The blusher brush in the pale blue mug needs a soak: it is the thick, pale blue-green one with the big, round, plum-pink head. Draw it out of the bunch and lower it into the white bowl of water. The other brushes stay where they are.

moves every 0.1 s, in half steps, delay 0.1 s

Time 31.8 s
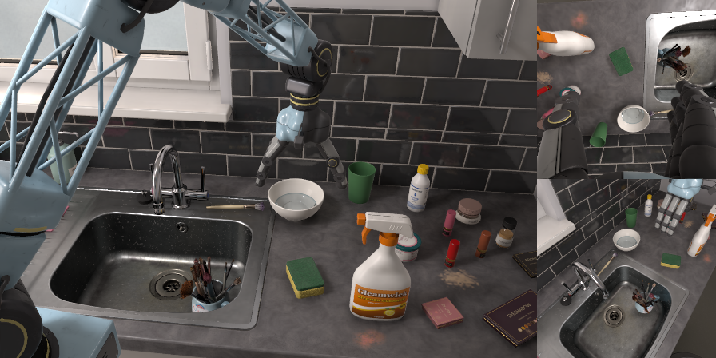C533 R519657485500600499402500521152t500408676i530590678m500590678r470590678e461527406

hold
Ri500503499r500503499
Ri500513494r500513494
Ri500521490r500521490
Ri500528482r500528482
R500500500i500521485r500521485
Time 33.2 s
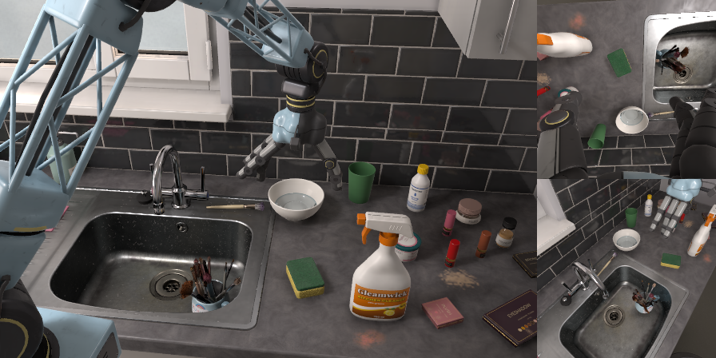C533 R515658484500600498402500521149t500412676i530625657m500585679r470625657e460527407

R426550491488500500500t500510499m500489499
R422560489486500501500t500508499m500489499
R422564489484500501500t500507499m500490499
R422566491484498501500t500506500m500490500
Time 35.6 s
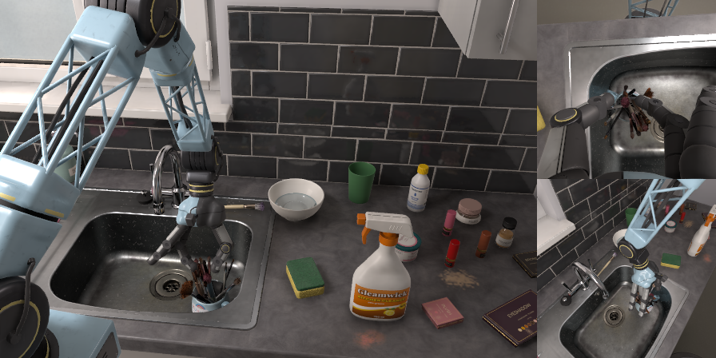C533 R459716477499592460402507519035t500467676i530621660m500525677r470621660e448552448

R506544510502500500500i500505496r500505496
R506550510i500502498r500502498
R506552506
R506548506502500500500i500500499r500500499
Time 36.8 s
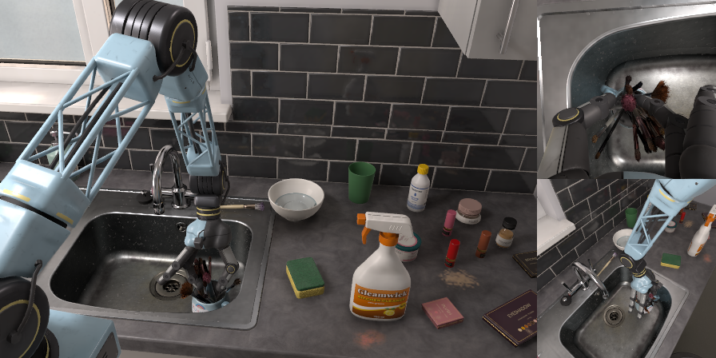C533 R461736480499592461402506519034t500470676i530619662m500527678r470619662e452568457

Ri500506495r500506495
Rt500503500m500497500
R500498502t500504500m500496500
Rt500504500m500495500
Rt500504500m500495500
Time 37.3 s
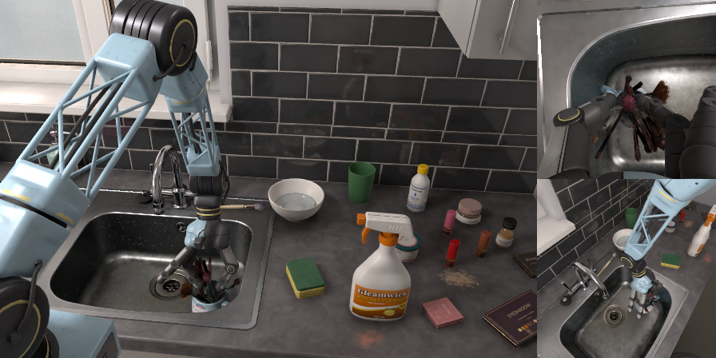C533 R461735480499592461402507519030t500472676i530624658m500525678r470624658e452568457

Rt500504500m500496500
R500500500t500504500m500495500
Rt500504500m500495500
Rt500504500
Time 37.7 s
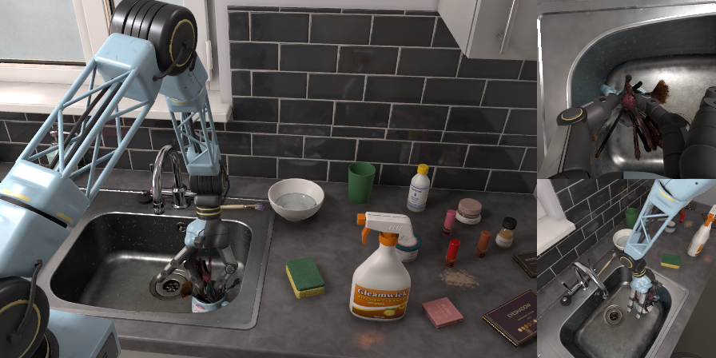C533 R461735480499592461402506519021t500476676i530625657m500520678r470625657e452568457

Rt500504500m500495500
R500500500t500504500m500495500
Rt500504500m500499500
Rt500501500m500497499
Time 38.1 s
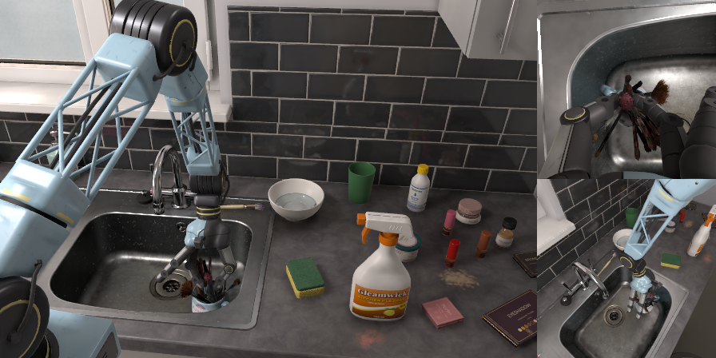C533 R461735480499592461402506519013t500480676i530625657m500516678r470625657e452568457

Rt500504498i500497502m500492496r500497502
Rt500506497i500493506m500487494r500493506
R500494500i500492507m500488495r500492507
R498484498t500507498i500492506r500492506
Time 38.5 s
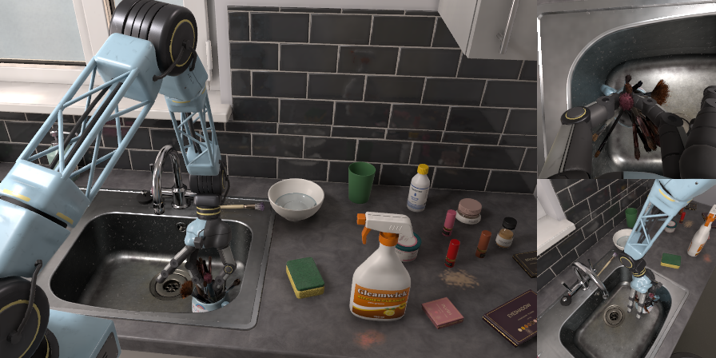C533 R461735480499592461402506519011t500481675i530622660m500515677r470622660e452568457

R498472496i500492506r500492506
R496462496i500492506r500492506
R496452494i500492505r500492505
R496444494i500492505r500492505
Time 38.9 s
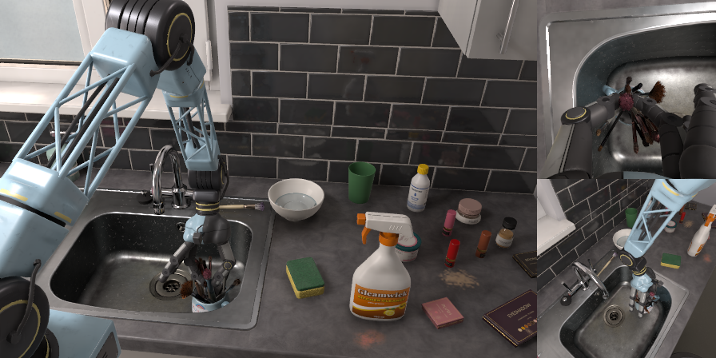C533 R461731479499592461402507519010t500481675i530613667m500515677r470613667e452564455

R494434492
R492424492i500494503m500489496r500494503
R492414492
R492408490i500495503r500495503
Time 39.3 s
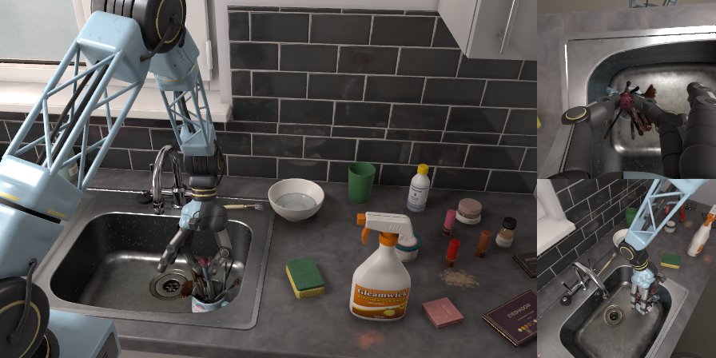C533 R460718478499592462402507519010t500481676i530604672m500515677r470604672e449553448

R494406490i500495503r500495503
R494408490e472440451
R494422492
R494440494
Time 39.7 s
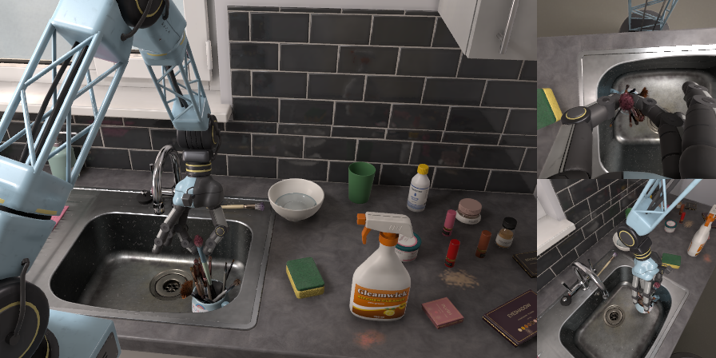C533 R459699476499592462402507519010t500481676i530598675m500515677r470598675e445540438

R498462496
hold
hold
hold
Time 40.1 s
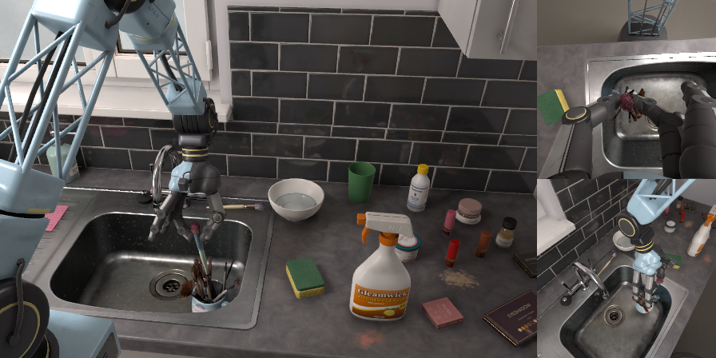C533 R458690475499592462402507519010t500481676i530598676m500515677r470598676e442535433

hold
R495494518504498500500
R494488540508498502500
R507484566512498504500
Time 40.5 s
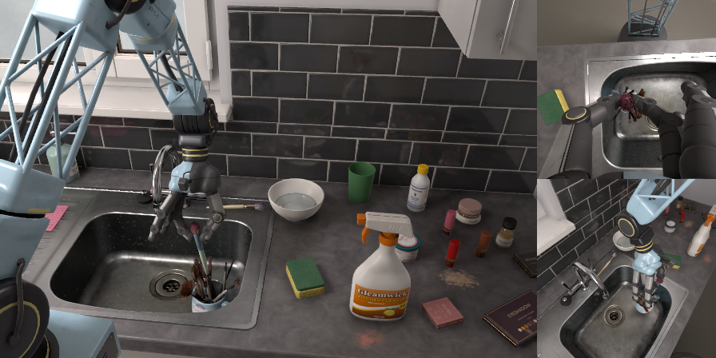C533 R457690476499593462402506518010t500481676i530597676m500515677r470597676e442535433

R529484581516498505500
R552484590522496507500
R562484592526496509500
R566486590528496509500
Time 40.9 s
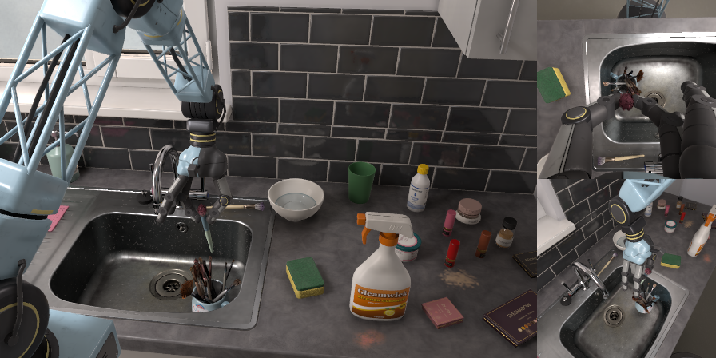C533 R462687492496596472401501517010t500481676i530597676m500515677r470597676e446537434

R570488589528496509500
R575492587530494509500
R577494585532494511500
R579494583532496511500
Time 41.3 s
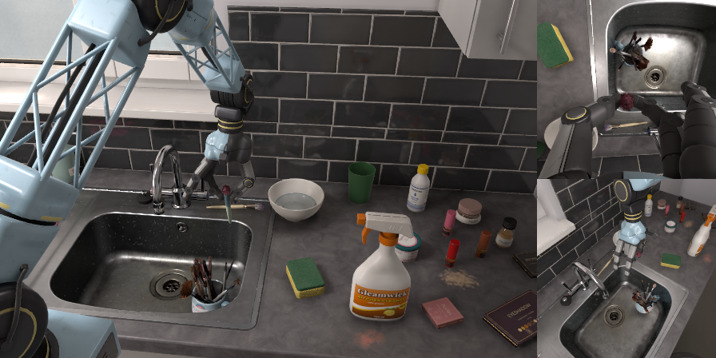C533 R475685510491599490401492513010t500481676i530597676m500515677r470597676e457542432

R579496583532496511500
R581500581532496509500
R583502579532496509500
R585504577530496509500
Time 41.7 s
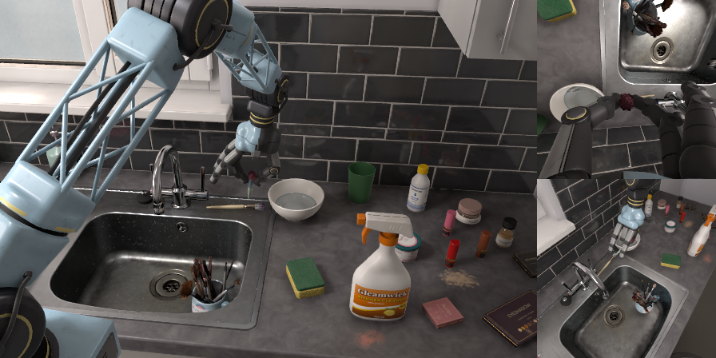C533 R490684527483598510402483507010t500481676i530597676m500515677r470597676e471551431

R585508577528496509500
R585516577526496507500
R585520571524496505500
R576528559518498503500
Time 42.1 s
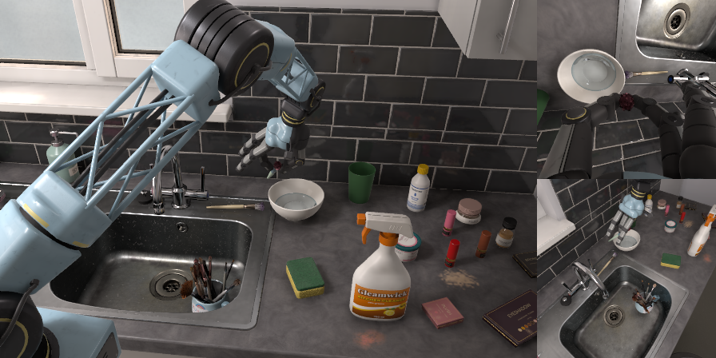C533 R507686543477594527403476500010t500481676i530597676m500515677r470597676e486565430

R566532543512500504500
R547536526
R530534511504500500500
R514522501
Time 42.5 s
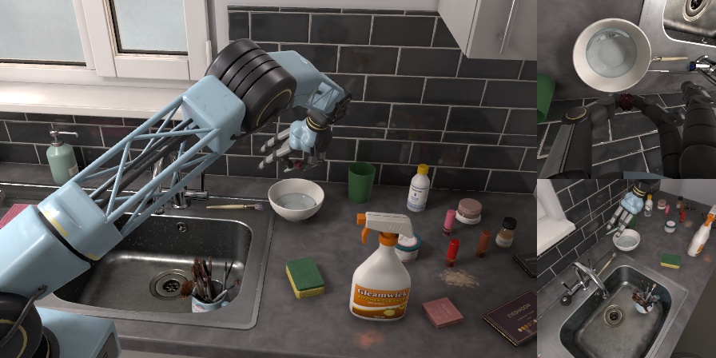C533 R521691553474590534404473497010t500481676i530597676m500515677r470597676e493582434

R504508500
hold
hold
R496510506
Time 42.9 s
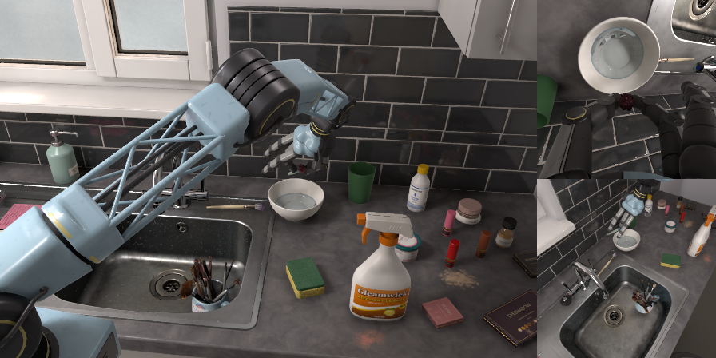C533 R522694553474590535404473497010t500481676i530597676m500515677r470597676e495585434

R492522508
R488534504
R488536494
R489534482
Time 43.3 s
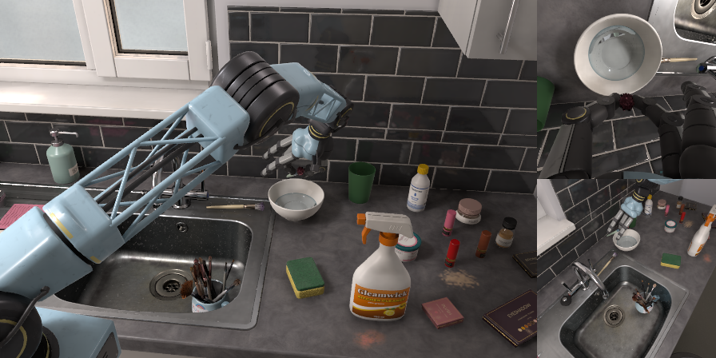C533 R521698554474590535404474497010t500481676i530597676m500515677r470597676e494587435

R489532478
R489536478
R489538482t500507497i500500499m500490497r500500499
R489540486
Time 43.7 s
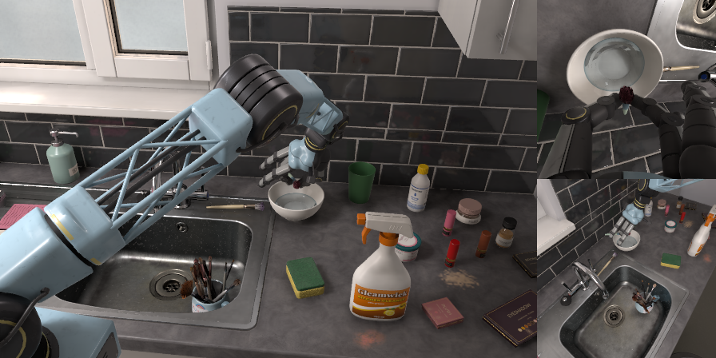C533 R519705551474590535404474497010t500481676i530597676m500515677r470597676e496587434

R488540492
R488540498i500498501r500498501e496516512
R488538502
R488534506
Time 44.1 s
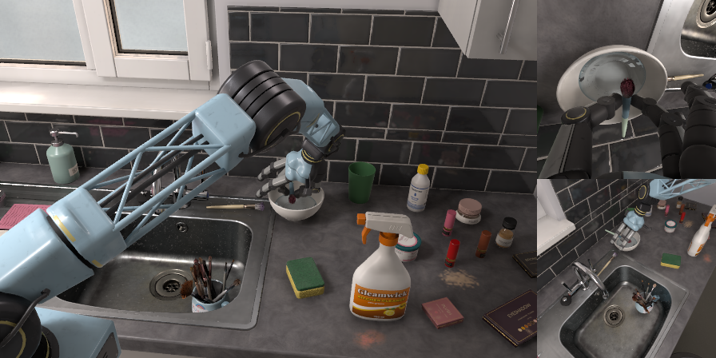C533 R517713549474590535404474497010t500482675i530597675m500515678r470597675e497590434

R492528508
R494522508
R494516508t500506498m500488495
R496508506
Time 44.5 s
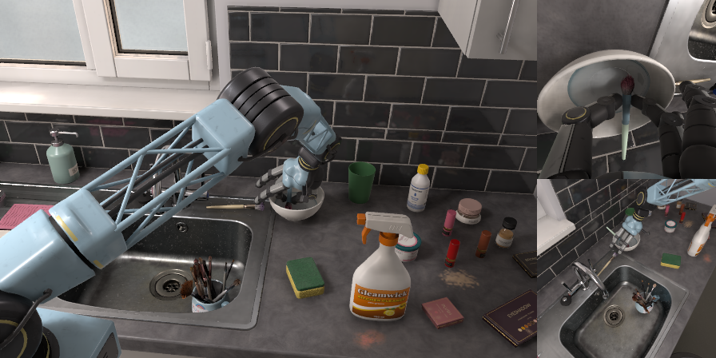C533 R515719550474590535404473497010t500482675i530595676m500515678r470595676e496594437

R498502502
hold
hold
hold
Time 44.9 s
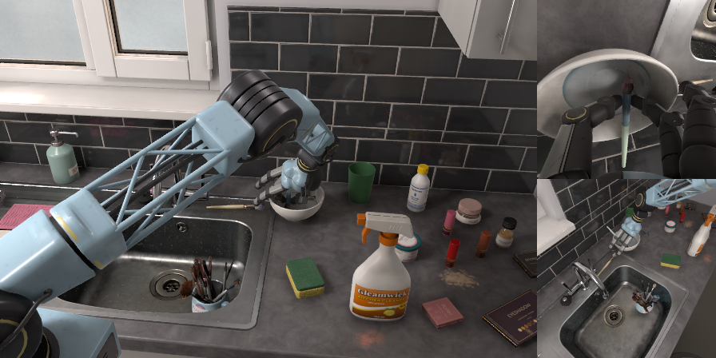C533 R515720551474590535404474497010t500482675i530595676m500515678r470595676e496595437

Rt500505498i500503499m500490496r500503499
Rt500500499i500514492m500497498r500514492
Rt500495501i500523486m500504500r500523486
Rt500494501m500507500
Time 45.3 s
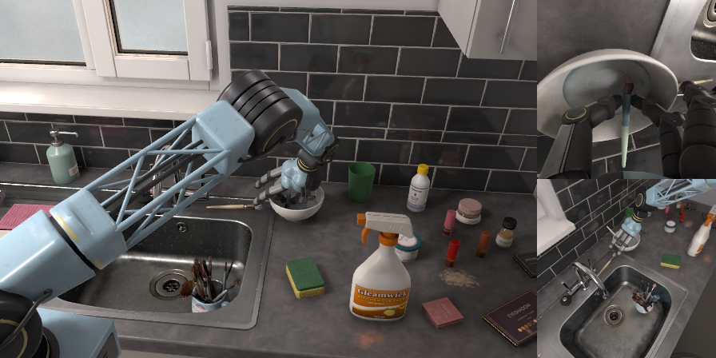C533 R515720551474590535404474497010t500482675i530598675m500515678r470598675e496595437

Rt500494501i500516489m500508501r500516489
Ri500511491m500505501r500511491
Rt500498500i500507494m500502500r500507494
hold
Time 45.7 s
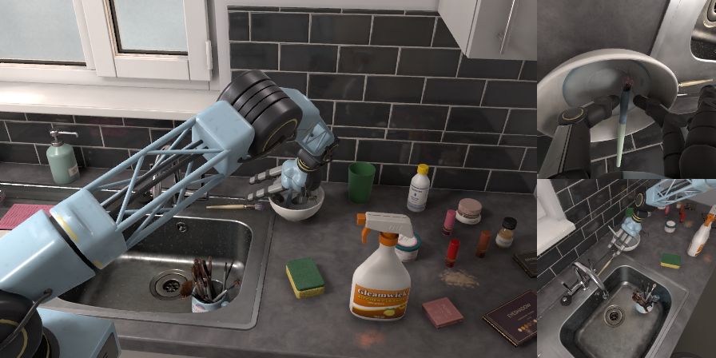C533 R515720551474590535404474497023t500476676i530622660m500522678r470622660e496595437

R500494500i500503497r500503497
R502484498
R502470496
R504456494
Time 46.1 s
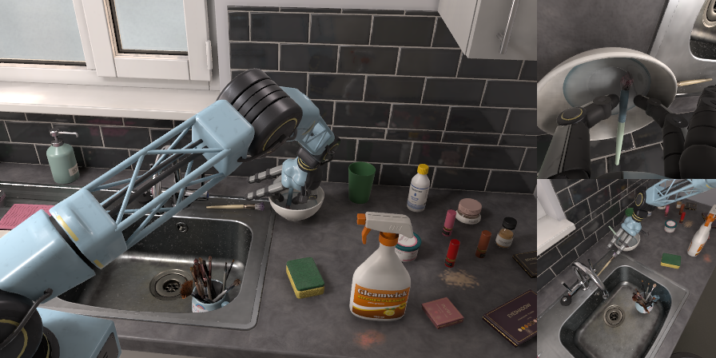C533 R515719551474590535404474497024t500475676i530623659m500522678r470623659e496594437

R506444492
R510434488
R513426479
R519418475
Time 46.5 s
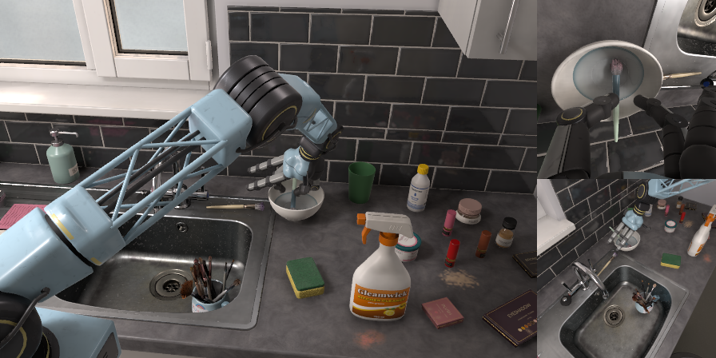C533 R516709549474590535404474497024t500475676i530623659m500522678r470623659e495587434

R521422473
R517432475
R517448477
R513460481
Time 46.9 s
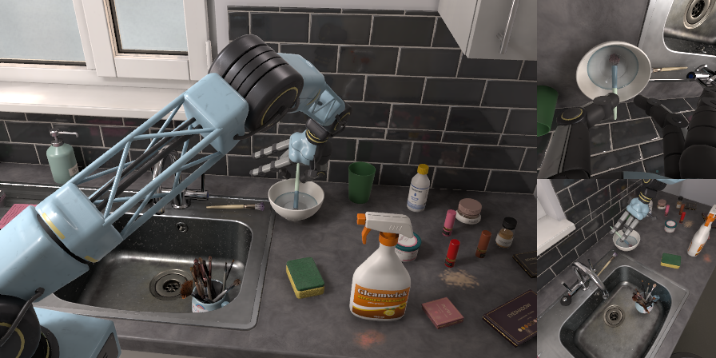C533 R520694544475590535404474497024t500475676i530623659m500522678r470623659e495576427

R510476488
R504488494
hold
R500500500
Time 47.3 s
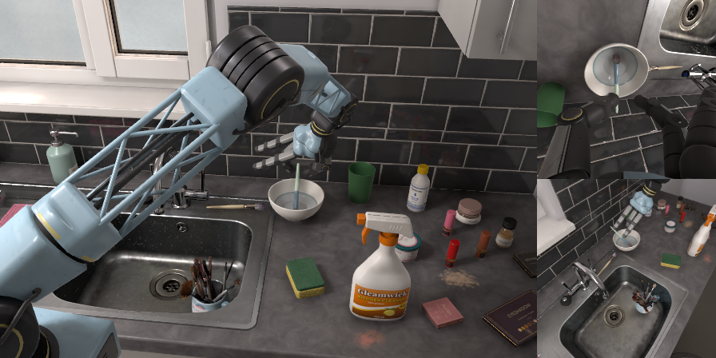C533 R522688541474590535404474497024t500475676i530623659m500522678r470623659e495573424

hold
hold
hold
hold
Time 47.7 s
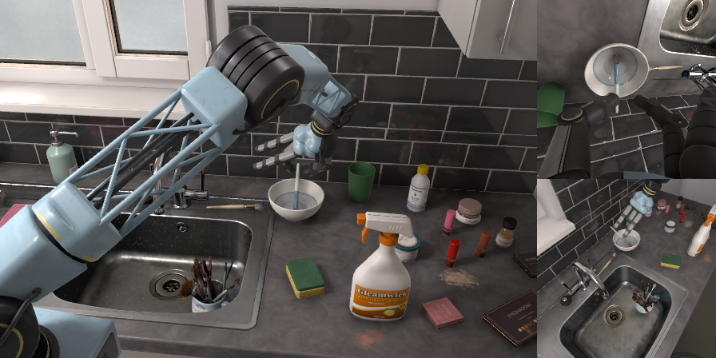C533 R522688541474590535404474497024t500475676i530623659m500522678r470623659e495573425

hold
hold
hold
hold
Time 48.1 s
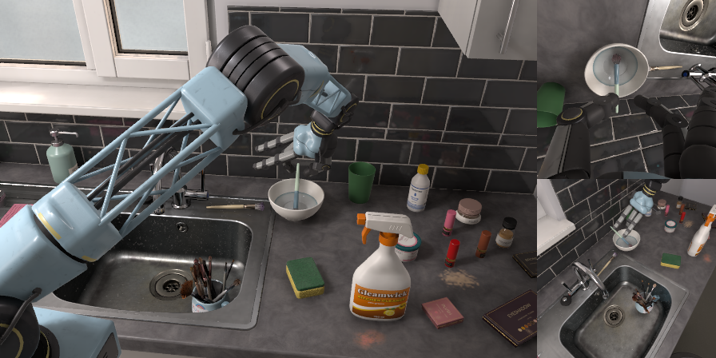C533 R522688541474590535404474497024t500475676i530623659m500522678r470623659e495573425

hold
hold
hold
hold
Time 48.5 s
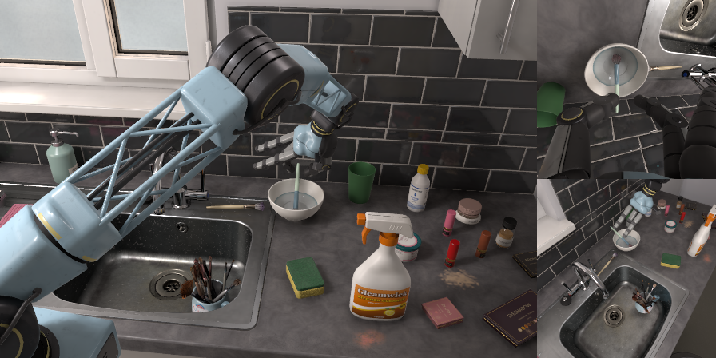C533 R522688541474590535404474497024t500475676i530623659m500522678r470623659e495573425

hold
hold
hold
hold
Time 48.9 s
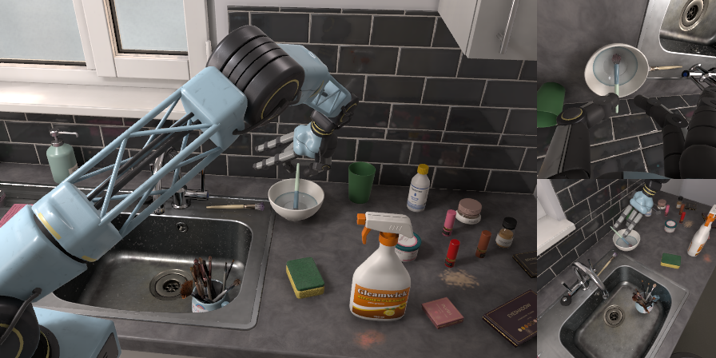C533 R522688541474590535404474497024t500475676i530623659m500522678r470623659e495573425

done
